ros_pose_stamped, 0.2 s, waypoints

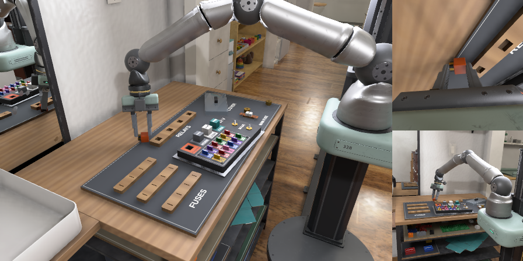R 288 -613 40, 22 15 -96, -57 82 0, 33. Base. Camera 948 -71 521, -77 -41 -49, -47 88 0
pose: {position: {x: 0.2877, y: -0.6126, z: 0.0400}, orientation: {x: -0.298, y: 0.945, z: 0.040, w: 0.127}}
gripper: {position: 0.0326}
base: {forward: 0.0000, left: 0.0000, turn_left: 0.000}

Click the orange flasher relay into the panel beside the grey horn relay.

pose: {position: {x: 0.2942, y: -0.6096, z: 0.0694}, orientation: {x: -0.187, y: 0.975, z: 0.023, w: 0.122}}
gripper: {position: 0.0009}
base: {forward: -0.0005, left: 0.0000, turn_left: 0.000}
